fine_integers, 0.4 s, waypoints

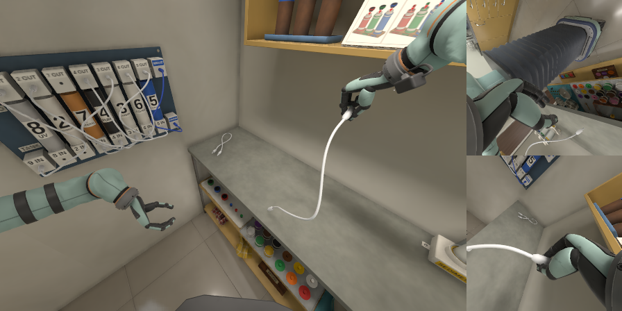R 471 -253 1331, 9 -16 -98, 87 49 0, 0, tips 9 36 102, 15 41 103, 5 37 53. L 343 226 1045, 46 -76 -46, 86 26 44, 25, tips 13 -20 104, 18 -59 105, 3 -58 105. Base. Head 4 38. Camera 93 6 1503, 77 5 -64, 7 -100 0
47062,-25326,133099,15053,25725,-1332,0,943,3585,10235,1457,4064,10324,530,3748,5255,34296,22577,104520,14375,14775,-3218,2535,1278,-2044,10428,1773,-5856,10531,340,-5822,10520,0,0,0,692,6619

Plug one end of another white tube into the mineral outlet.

47017,-25335,133123,15056,25736,-1317,0,1843,5685,9135,1875,2175,9219,527,3730,5271,37379,8172,101841,14406,15797,-2639,2539,1240,-1983,10420,1740,-5908,10539,337,-5817,10524,-4,-5,-4,694,6624
